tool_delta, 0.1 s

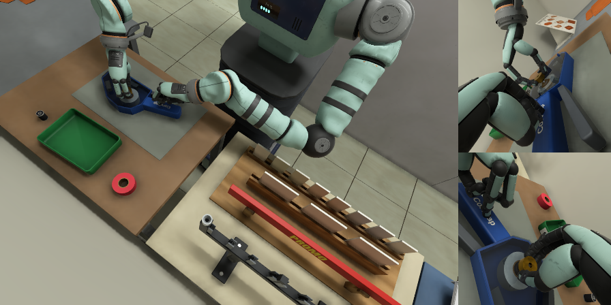R -212 579 464, 0 100 1, -2 1 -100, 17, tips 14 24 104, 21 53 105, 6 55 105. L -114 593 437, -43 90 2, 90 43 -5, 0, tips 18 -37 67, 14 -43 105, 5 -37 62. Base. Camera 1483, 12 89 44, 99 -14 0

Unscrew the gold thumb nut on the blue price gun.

R497501502500500462485t500515495i498492497m500495498 L499503510498500500500t500500501i500502499m500500501 B500500500
